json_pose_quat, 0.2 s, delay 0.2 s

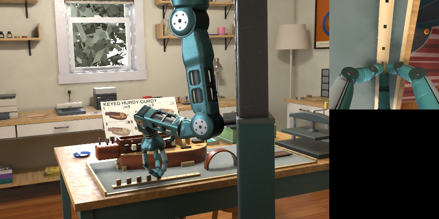R 250 -174 46, -16 7 -98, -7 99 8, 5, tips 0 -11 151, 10 6 151, -8 5 151. Base. Camera -16 1230 503, 16 -98 -14, -99 -16 -3
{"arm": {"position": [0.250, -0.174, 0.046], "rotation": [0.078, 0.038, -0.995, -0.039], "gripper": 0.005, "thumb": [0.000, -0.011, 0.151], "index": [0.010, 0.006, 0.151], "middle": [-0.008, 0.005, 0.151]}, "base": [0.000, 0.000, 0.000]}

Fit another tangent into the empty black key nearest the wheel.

{"arm": {"position": [0.250, -0.175, 0.054], "rotation": [0.075, 0.038, -0.996, -0.036], "gripper": 0.000, "thumb": [0.000, -0.003, 0.148], "index": [0.001, 0.000, 0.147], "middle": [0.001, -0.001, 0.147]}, "base": [0.000, 0.000, -0.001]}
